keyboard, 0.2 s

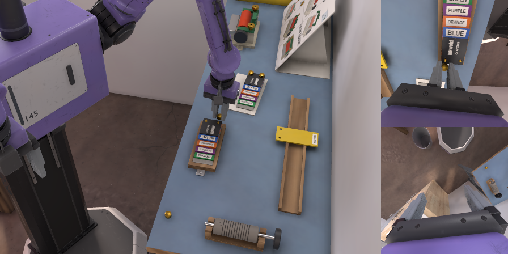R -304 626 473, 0 100 0, 67 0 74, 94. L 90 950 989, 0 100 0, -94 0 35, 17. Base. Camera 1018, 0 71 70, 100 0 0

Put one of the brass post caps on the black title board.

L> a1 f1 s5 x7
